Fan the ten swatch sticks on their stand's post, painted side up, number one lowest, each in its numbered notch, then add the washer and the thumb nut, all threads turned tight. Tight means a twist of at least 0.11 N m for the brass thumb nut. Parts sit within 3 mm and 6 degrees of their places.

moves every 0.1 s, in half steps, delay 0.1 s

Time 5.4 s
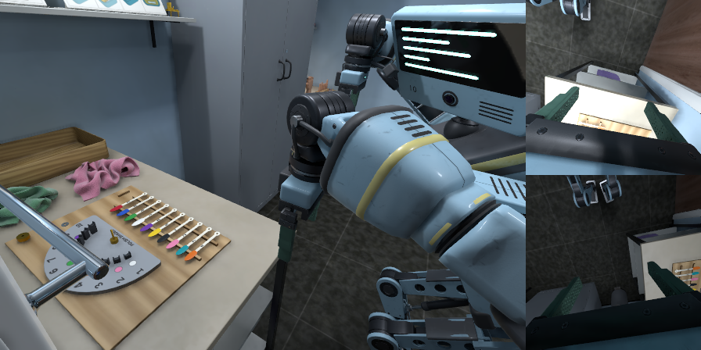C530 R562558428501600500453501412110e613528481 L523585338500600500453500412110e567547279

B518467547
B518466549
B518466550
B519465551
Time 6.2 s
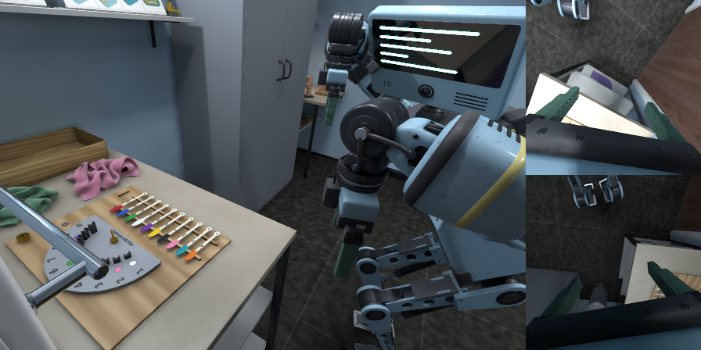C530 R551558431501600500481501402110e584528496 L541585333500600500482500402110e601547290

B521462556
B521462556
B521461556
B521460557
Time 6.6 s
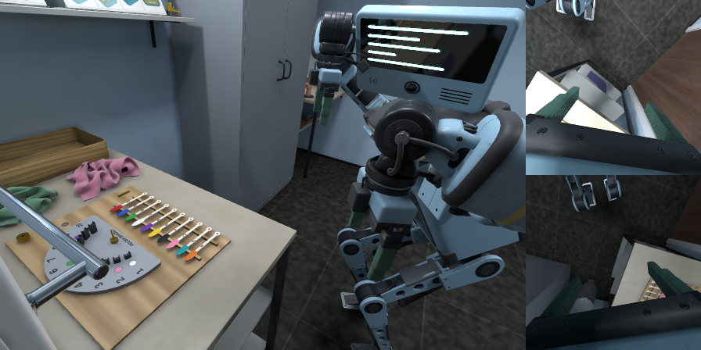C530 R545558430500600501498501400110e567528500 L551585333500600500499500400110e617547300

B522460558
B522460558
B522460558
B522460558
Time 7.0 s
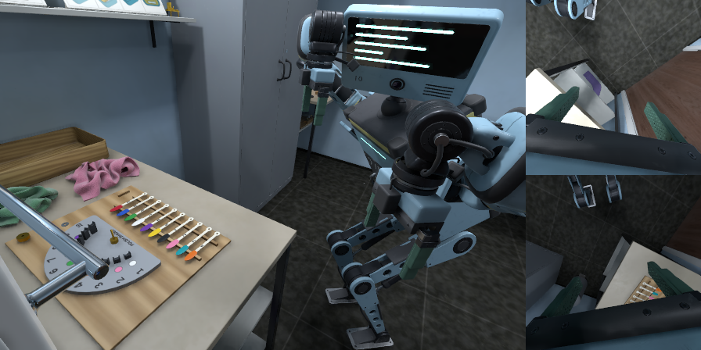C530 R538558429500600501515501401110e548528502 L562585334500600500516500401110e633547313

B522460558
B522460558
B521460558
B522460558
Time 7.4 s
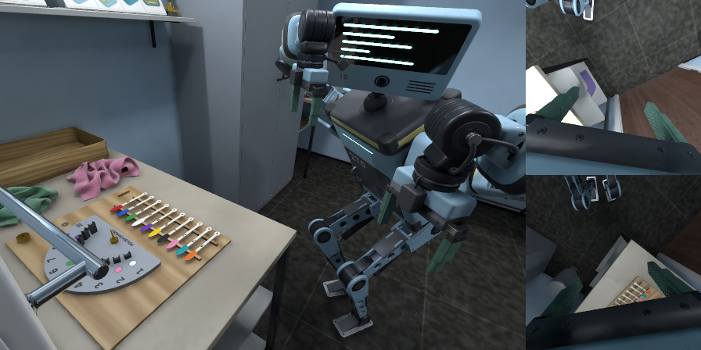C530 R532558427500600501533501405110e529528500 L572585337500600500533500406110e646547329

B522460558
B522460557
B521461557
B521461556
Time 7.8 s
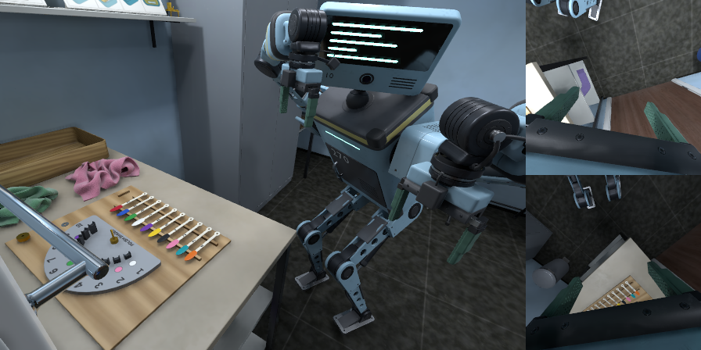C530 R527558424500600501548501413110e511528495 L582585342500600500549500413110e655547347

B520461556
B520462555
B520463554
B520463553
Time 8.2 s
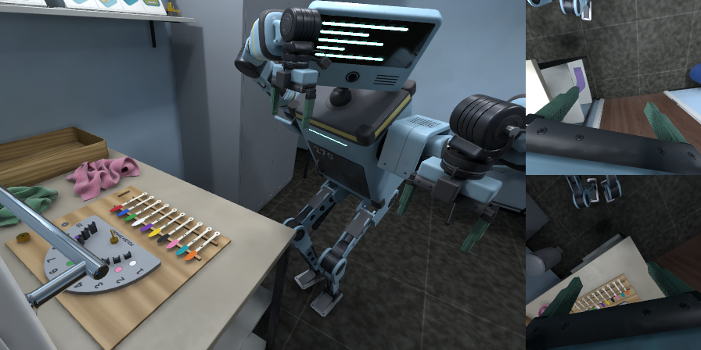C530 R522558420500600501563500422110e495528487 L590585349500600500563500422110e662547366

B520463552
B520464552
B519465550
B518466549
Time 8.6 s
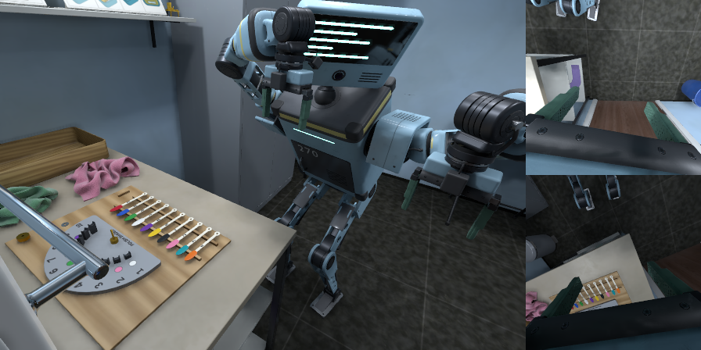C530 R518558415500600501574500433110e481528477 L596585356500600500575500433110e665547384

B517467548
B517468546
B517469545
B516470544
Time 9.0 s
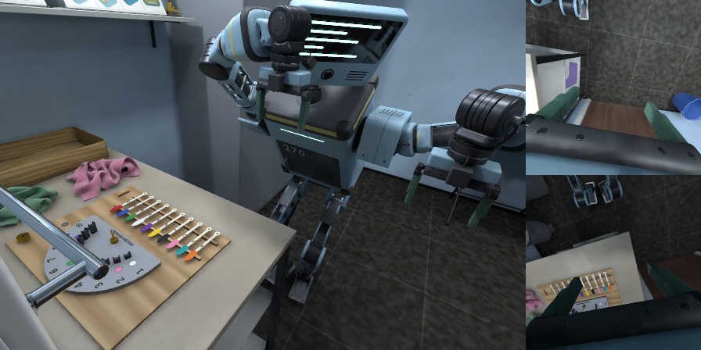C530 R516558410500600501583501444110e469528466 L602585363500600500583500445110e665547401

B515471542
B515472540
B514472539
B513474538
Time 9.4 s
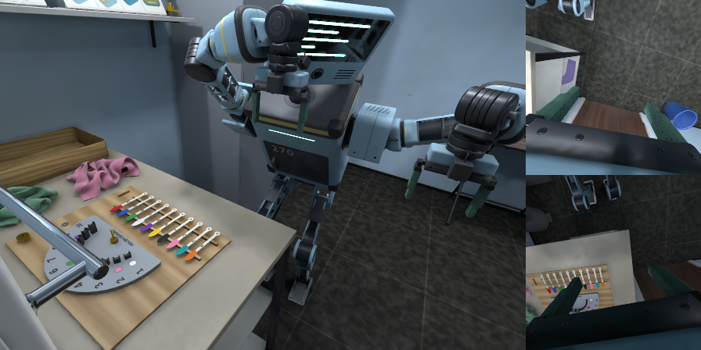C530 R514558406500600501589501455110e461528456 L605585370500600500590500456110e663547416

B513475536
B512476534
B512478532
B511479530
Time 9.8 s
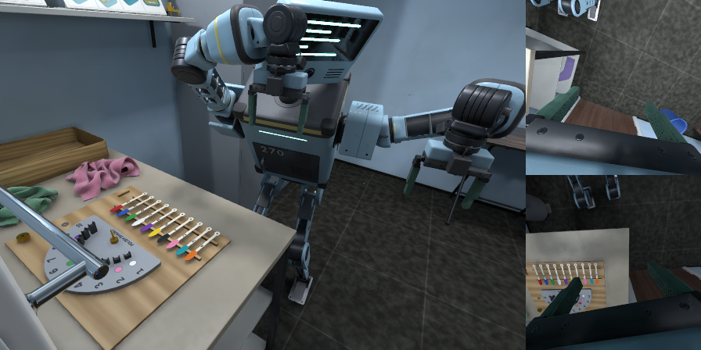C530 R513558402500600501594501465110e454528446 L608585376500600500594500466110e660547428

B510480528
B509481526
B509483524
B508485522
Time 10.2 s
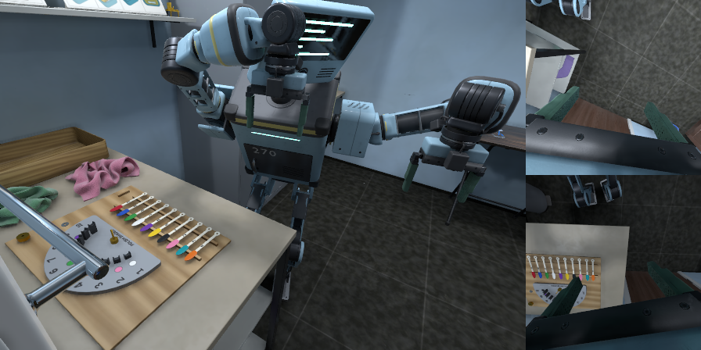C530 R512558399500600501596501473110e450528437 L609585381500600500596500474110e657547438

B507486520
B506487518
B505489516
B505491514
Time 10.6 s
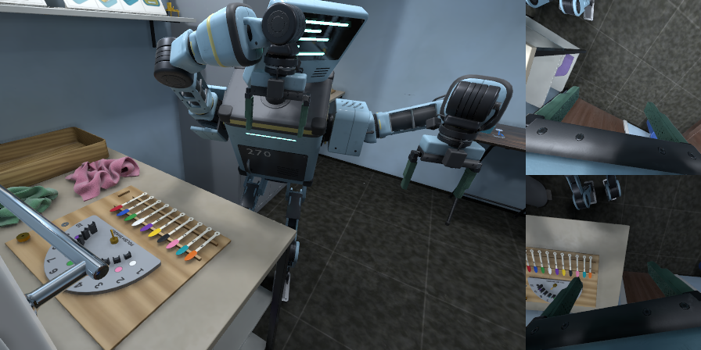C530 R512558397500600501598501478110e448528431 L609585384500600500598500479110e654547444

B504492512
B503493509
B502495507
B502497505
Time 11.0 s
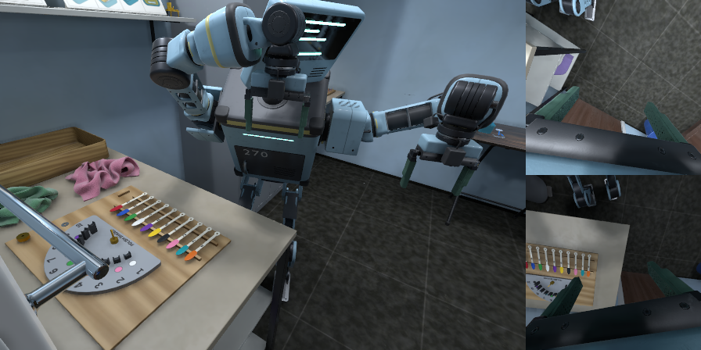C530 R512558396500600501598500482110e447528427 L610585386500600500598500483110e652547448

B501498503
hold
hold
hold
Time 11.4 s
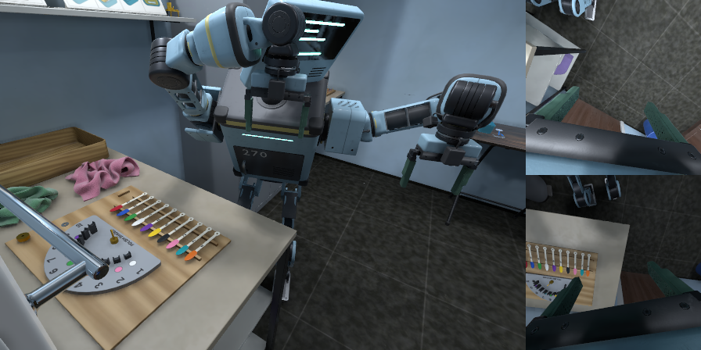C530 R512558396500600501598500482110e446528426 L610585387500600500599500483110e651547449

hold
hold
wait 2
R502500501501502498500
R507502504503504495500
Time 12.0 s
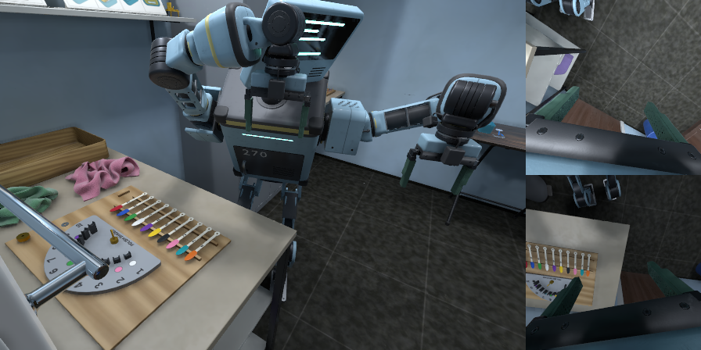C530 R512558396500600501598500482110e446528426 L610585387500600500599500483110e651547449

R512502505504506493500
R515504508507508490500
R520504513510510485500e491502498
R527502515514514482500e490502501
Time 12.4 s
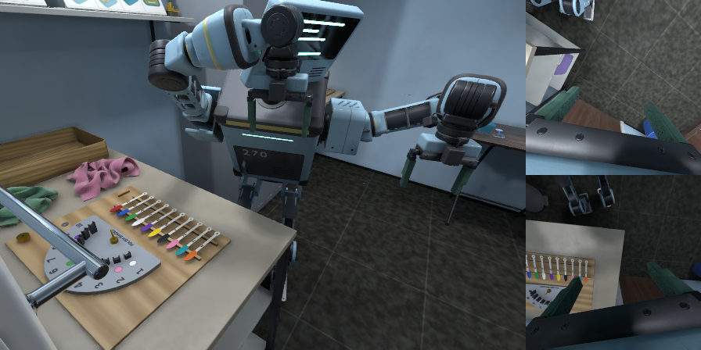C530 R515558397507600505597495477110e446530426 L610585387500600500599500483110e651547449

R530498518517518479500e489504499
R535496521520522476500e486510496
R540492522523524473500e484512494
R543486525529528471500e484512494
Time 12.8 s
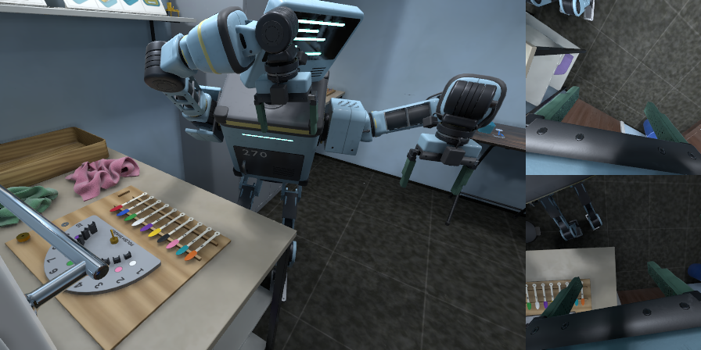C530 R522558401524596515591483462110e443530425 L610585387500600500599500483110e651547449

R543480527536530471500e482512495
R545474527539534470500e480512495
R547464526546536470500e480514495
R546454522554540470500e479518493
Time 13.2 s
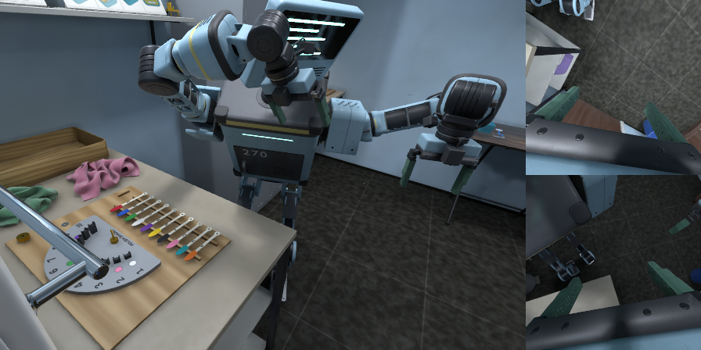C530 R532553407549581531574479436110e440533424 L610585387500600500599500483110e651547449

R542442517560542470500e475522493
R537434512567542471500e475520493
R532426501575542471500e474518495
R526420489582542473500e474520495
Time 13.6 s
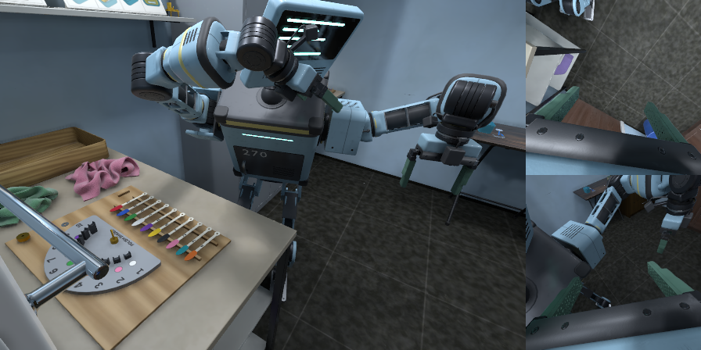C530 R541540411576550542547503412110e435536423 L610585387500600500599500483110e651547449

R518416476591540476500e477524492
R508414460599538476500e473526493
R497418445604536477500e470526496
R488426427610532479500e472524497
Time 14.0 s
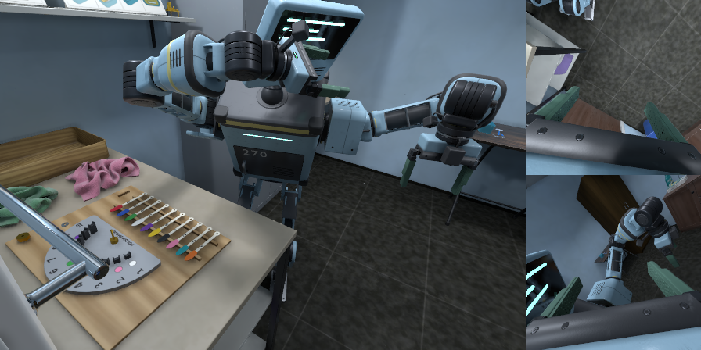C530 R544522404593507536526558423110e430541422 L610585387500600500599500483110e651547449

R477438413614528478500
R468454401620524476500
R458472389625520477500
R452496383628518476500
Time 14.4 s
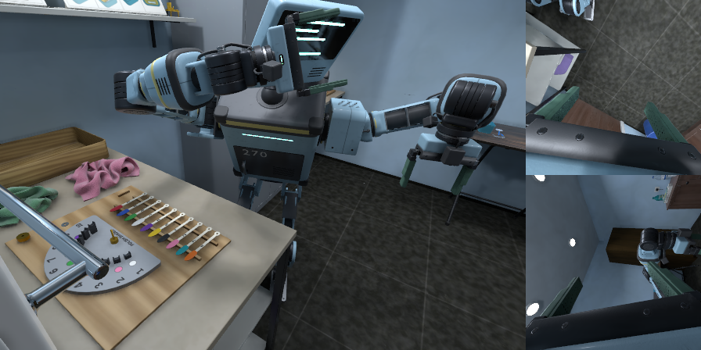C530 R539509384596472505529595490110e424547421 L610585387500600500599500483110e651547449

R448520382628516474500
R445546387629514472500
R443570394632512469500
R443592408632512469500
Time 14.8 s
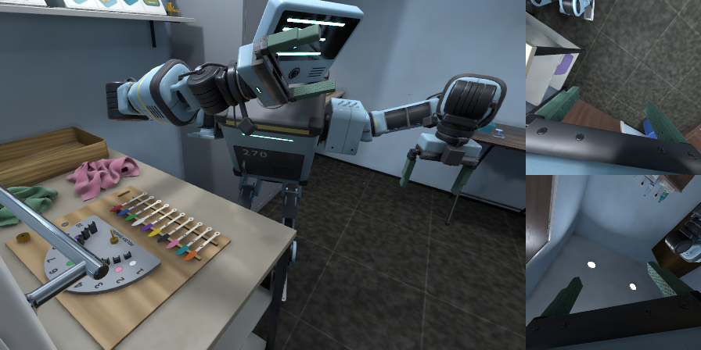C530 R527516359588469463548557567110e418553421 L610585387500600500599500483110e651547449

R445612424631512469500
R447626446629514470500
R450640469627516472500
R449636489615520480500
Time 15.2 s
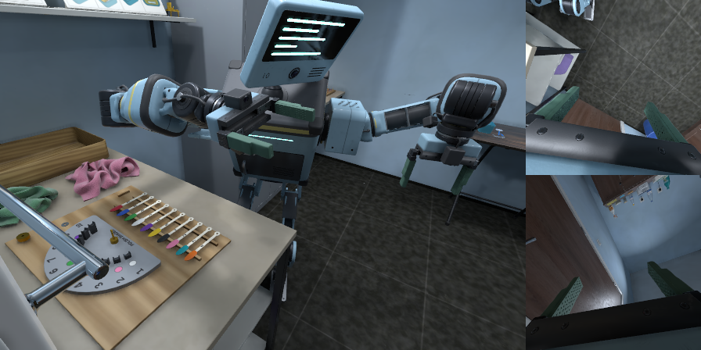C530 R515541345579501439558466574110e412558423 L610585387500600500599500483110e651547449

R444624508593522497500
R436608518568520514500
R430594524555518524500
R425584529547516528500
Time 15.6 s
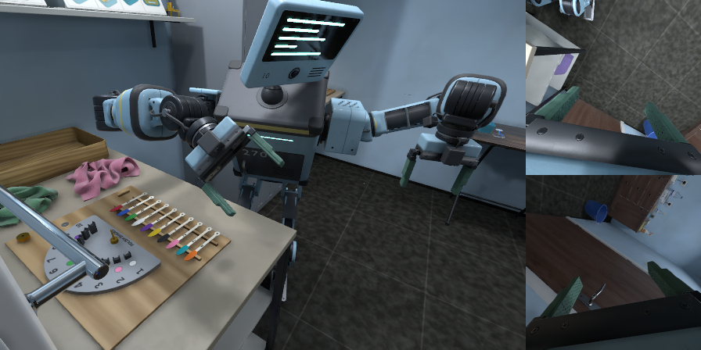C530 R502567347568541440567432529110e406562426 L610585387500600500599500483110e651547449

R424576538544516529500
R423568545543514527500
R425562552543514527500e483496515
R428554556541512526500
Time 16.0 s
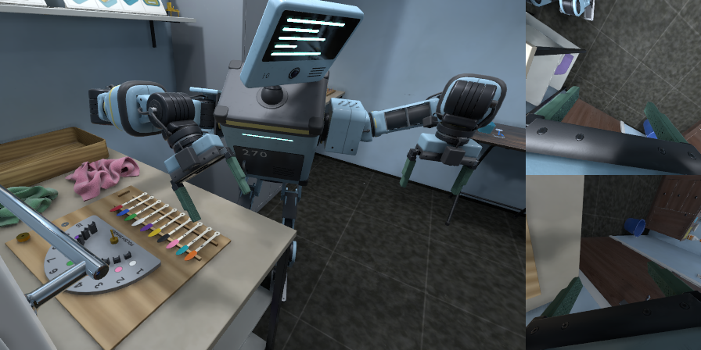C530 R486583356550572452582442499110e401559430 L610585387500600500599500483110e651547449

R429546558538510525500
R431538559536510523500
R436532560533510522500
R440526559531508522500
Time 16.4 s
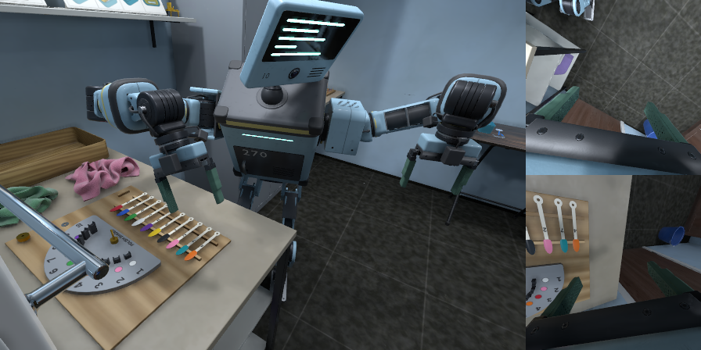C530 R471593368533590471589461479110e397559434 L610585387500600500599500483110e651547449

R444520553529506521500e489500512
R450514552526504518500e490504509
R452510549525504516500
R457506545523504514500
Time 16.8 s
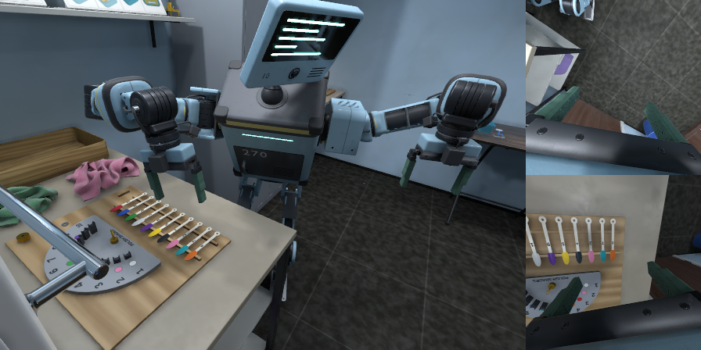C530 R459597381518598490593479468110e393559438 L610585387500600500599500483110e651547449

R463504539518504514500
R468502534516504512500
R471502531515502510500
R476502525513502509500
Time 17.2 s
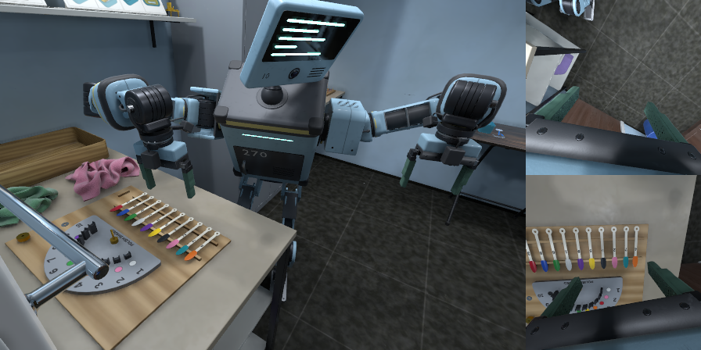C530 R451597389509600503593493463110e391558440 L610585387500600500599500483110e651547449

R483500519510502507500
R488498516505500505500
R492498508503500503500
R497500503
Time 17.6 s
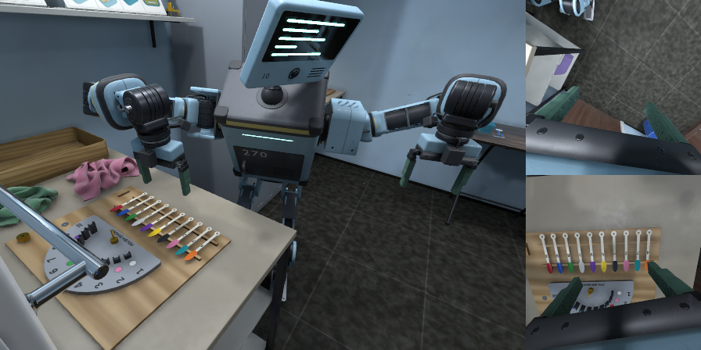C530 R447597393504599509593500463110e391558441 L610585387500600500599500483110e651547449

hold
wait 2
R493506504502502499460
R483518513504504499460
R461544530506508498460
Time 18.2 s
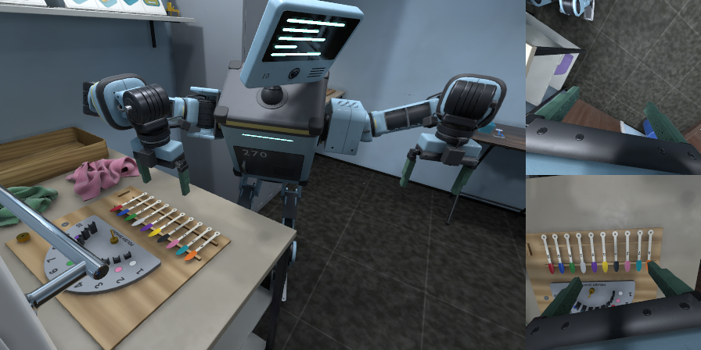C530 R447598393504599510592500462104e390558442 L610585387500600500599500483110e651547449

R440570546507514496460
R427592556509518495460
R423602559509518495461
R442596545507514496500
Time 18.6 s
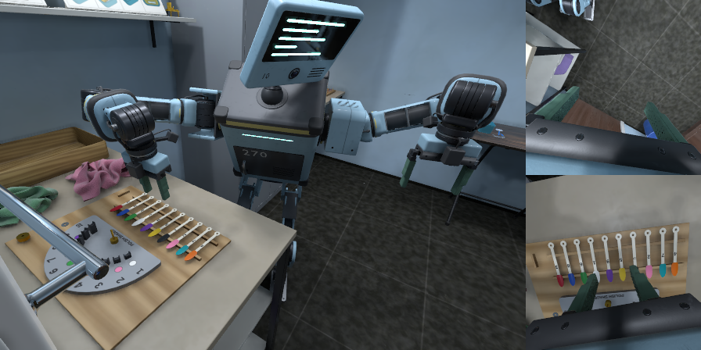C530 R435612402507599515588500453047e381567453 L610585387500600500599500483110e651547449

R464582529505510496500
R485554513
R495528504
hold
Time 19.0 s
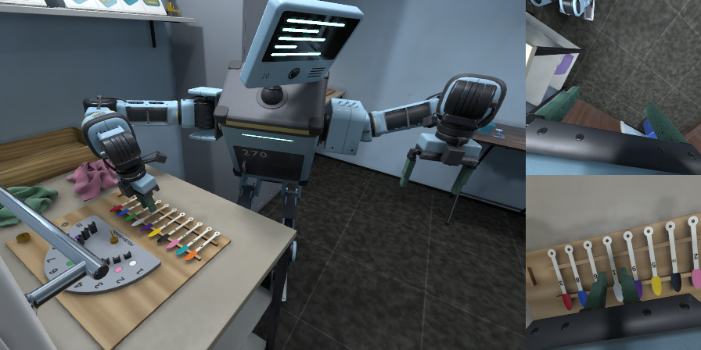C530 R426629409511598518584500446022e375576463 L610585387500600500599500483110e651547449

R500502500
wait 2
R500502500
R499508498
R499516498
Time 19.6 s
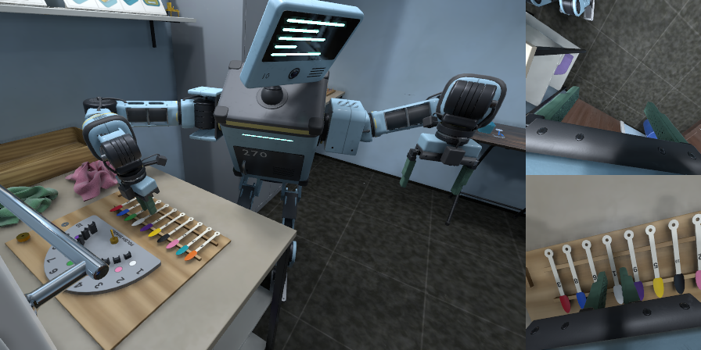C530 R426630409511598518585500447022e375576463 L610585387500600500599500483110e651547449

R501520498500500500495
R502516499e501498498
R500510500
hold
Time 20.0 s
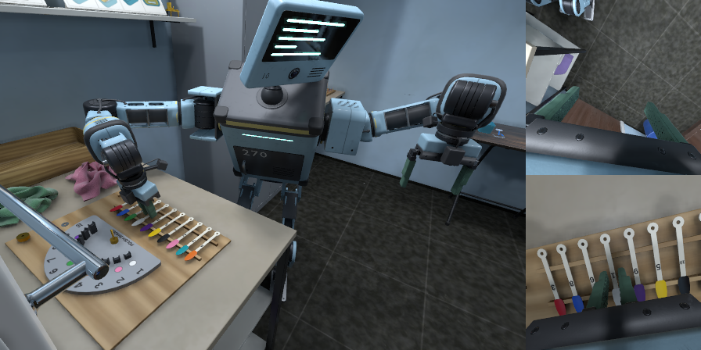C530 R426634409511598518585500447017e375577463 L610585387500600500599500483110e651547449

hold
R500500500500500500483
hold
hold
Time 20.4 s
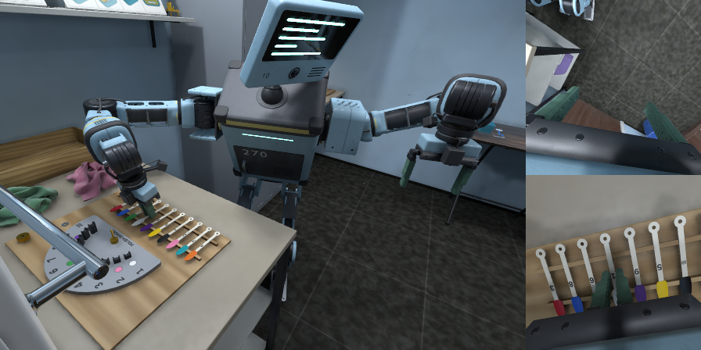C530 R426635409511598518585500447008e375576463 L610585387500600500599500483110e651547449

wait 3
R500496500
R500486500
R499468498
R500452494500494500500
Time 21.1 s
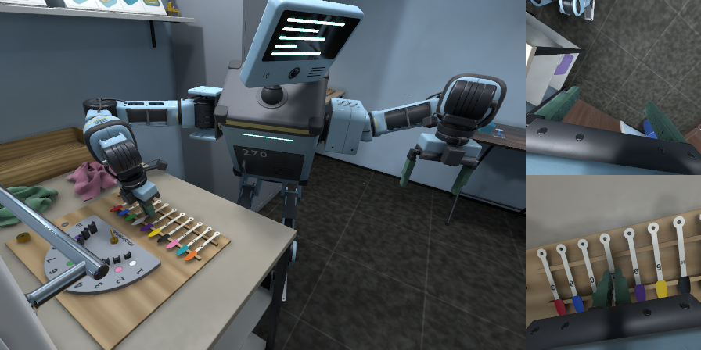C530 R426633409511598518585500447007e375576463 L610585387500600500599500483110e651547449

R500446477500476500500
R498448457500456500500
R496462428500428500500e538480427
R497480407500406500500e550484413
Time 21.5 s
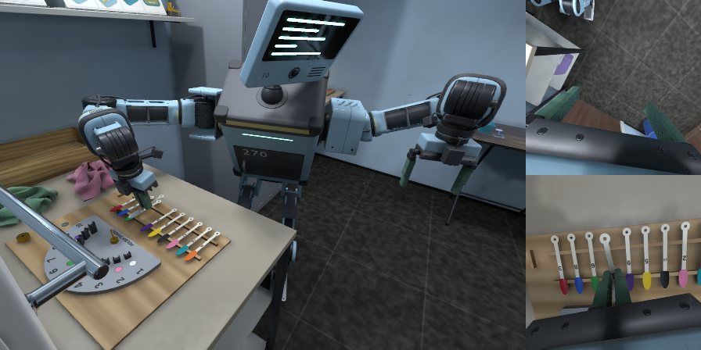C530 R426622404508598519593500462007e377573458 L610585387500600500599500483110e651547449

R497494401501398502500e558486413
R497500401499396502500e561490420
R496506405498402501500
R495514416500412500500
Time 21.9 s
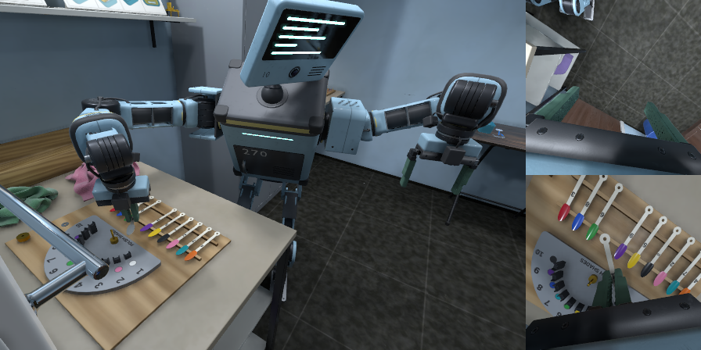C530 R425620384493598520594499534007e389570439 L610585387500600500599500483110e652546449

R495512439498438501500
R497508468498466501500
R498504486498484501500
hold
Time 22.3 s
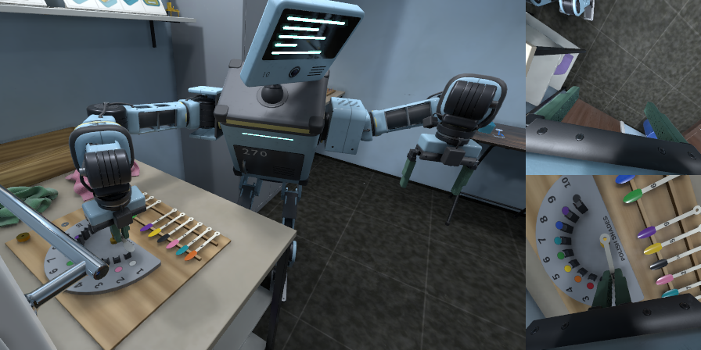C530 R424622370485598515568499573007e397571431 L610585387500600500599500483110e652546449

hold
hold
R500504500
R500506500
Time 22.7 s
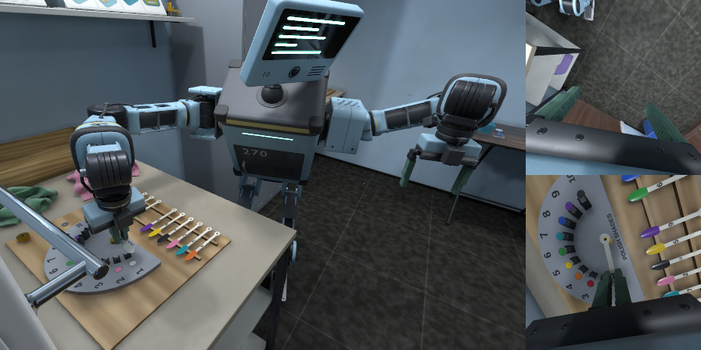C530 R424622370485598514566500575007e397571431 L610585387500600500599500483110e652546449

R500508500
R500508500
R500508500
R500508500
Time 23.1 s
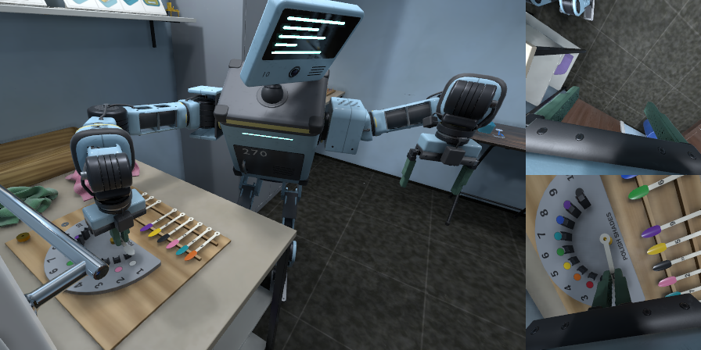C530 R424624370485598514566499575007e397571431 L610585387500600500599500483110e652546449

R500510500
R500512500
R500514500
R500514500
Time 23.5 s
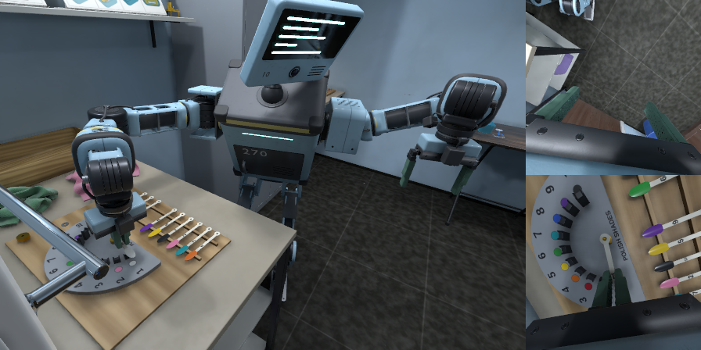C530 R424626370485598514566499575007e397573431 L610585387500600500599500483110e652546449

R500514500
R500514500
R500514500e501498498
R500514500
